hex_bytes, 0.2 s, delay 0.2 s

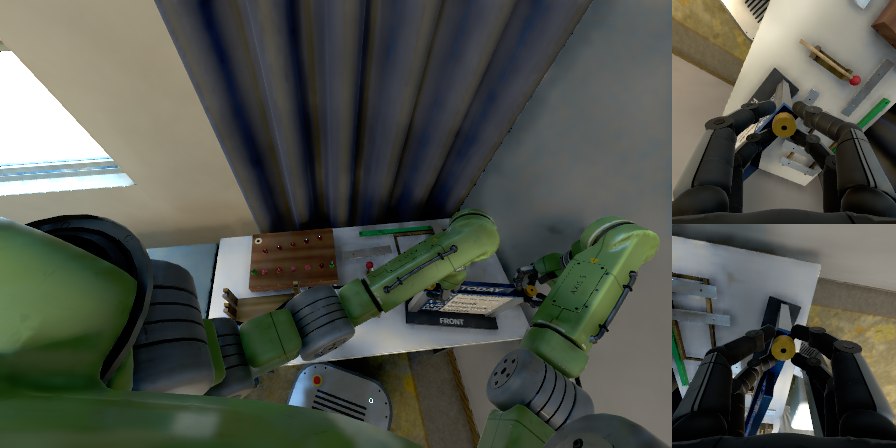R 489 665 229, 0 100 0, 28 0 -96, 15, tips 19 -16 147, 18 16 146, -18 15 147, -18 -16 147. L 240 664 247, 0 100 0, -58 0 81, 17, tips 18 16 147, 18 -16 146, -18 -16 147, -18 16 147. Base. Camera 897, 0 84 54, 100 0 0

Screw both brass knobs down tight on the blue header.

8087F67FF7FC7FB333F9080082D7E68007A47D98007B07DA8008527D980780680B7E880A2DADE4800800800800800800800800800800800800800800800
